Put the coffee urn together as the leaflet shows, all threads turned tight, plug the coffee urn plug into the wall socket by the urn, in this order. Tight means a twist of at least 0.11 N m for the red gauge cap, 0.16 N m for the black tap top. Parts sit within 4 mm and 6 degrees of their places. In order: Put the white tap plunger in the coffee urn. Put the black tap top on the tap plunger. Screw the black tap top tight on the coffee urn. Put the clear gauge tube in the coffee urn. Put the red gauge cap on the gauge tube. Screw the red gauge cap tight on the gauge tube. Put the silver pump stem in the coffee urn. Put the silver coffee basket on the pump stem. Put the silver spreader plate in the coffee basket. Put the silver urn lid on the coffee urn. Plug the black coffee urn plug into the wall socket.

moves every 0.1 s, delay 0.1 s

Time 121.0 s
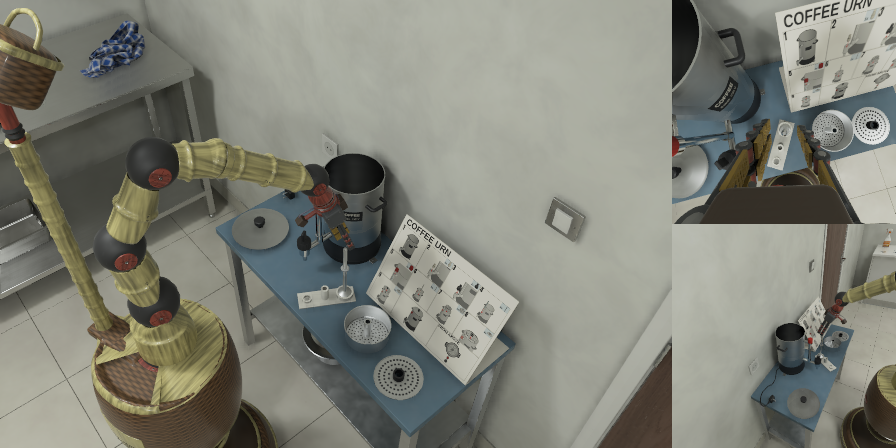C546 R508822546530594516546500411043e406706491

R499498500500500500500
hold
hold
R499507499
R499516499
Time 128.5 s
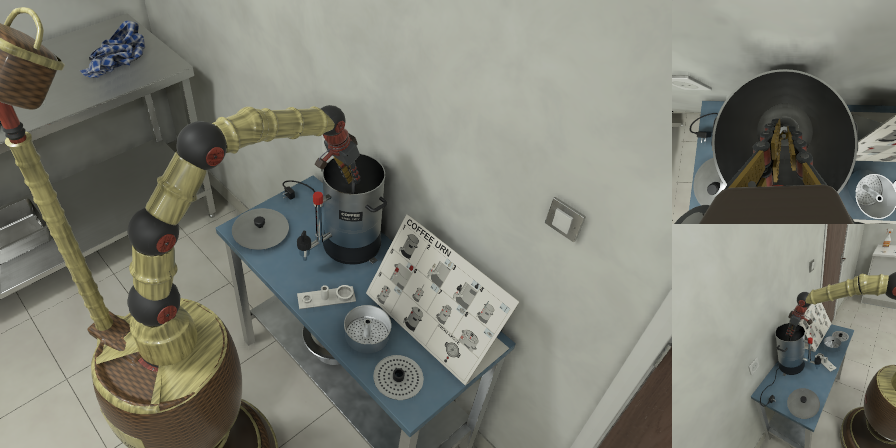C546 R515814603525594524569500427010e425716518

hold
R499498499
hold
hold
hold
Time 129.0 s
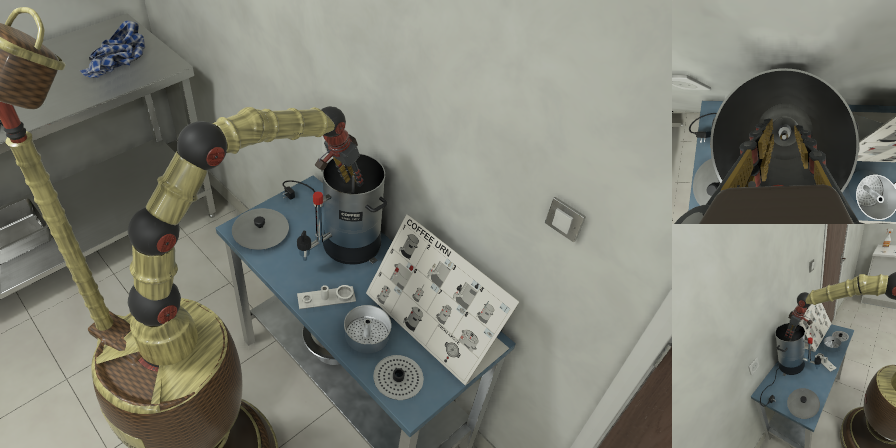C546 R515815603525594524569500427034e425716518

hold
hold
R499489499
R499478499500500500512
R500464498
R500455495
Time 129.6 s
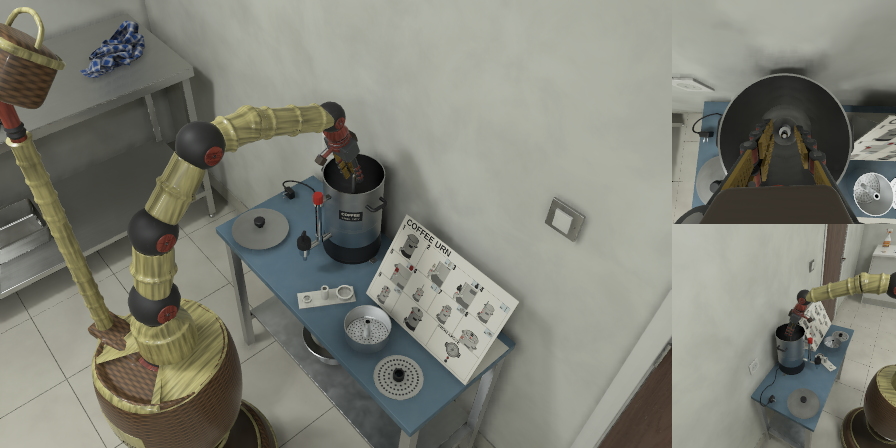C546 R515809603525594524569500427034e424715517

R501450486500502500500
R502454475500504500500
R503469461500505500500
R505487451500506500500
R505504447499508500500
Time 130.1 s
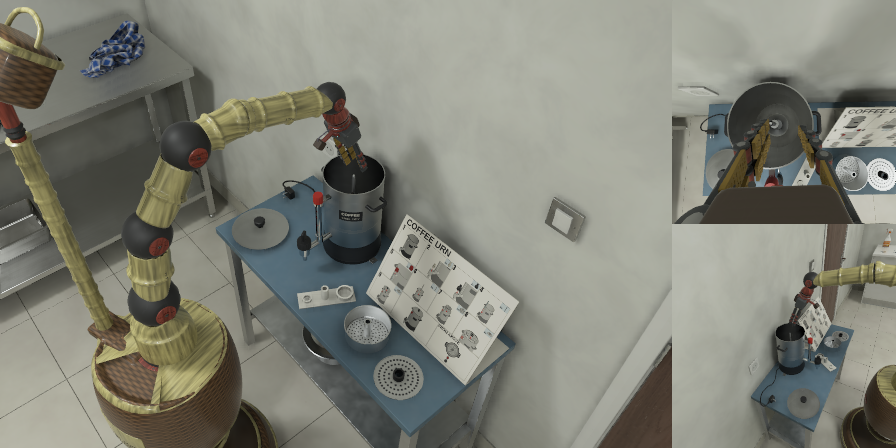C546 R516789591527594523565500424046e419709509

R505514447499508500500
R505522450499508501500
R505526451500508500500
R504529453499508500500
R503530454499508500500
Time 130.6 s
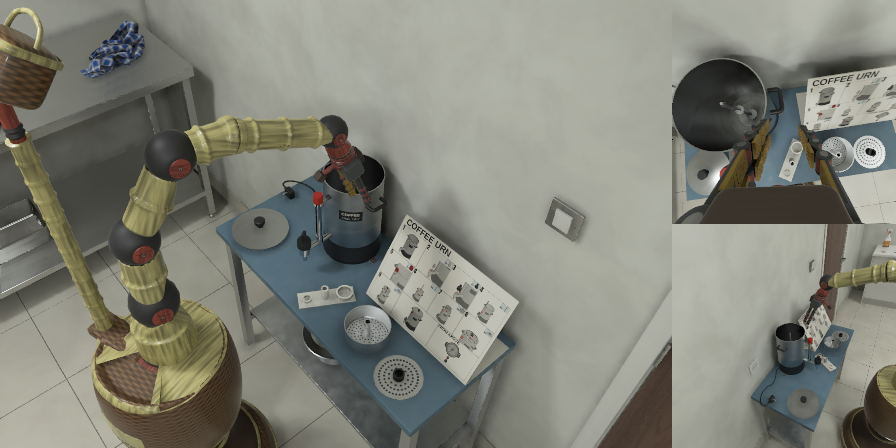C546 R519800565529594519553501415046e413706498

R503532456499508500500
R503534457499508500500
R503535458499507500500
R503535459500507500500
R503537460500508500500
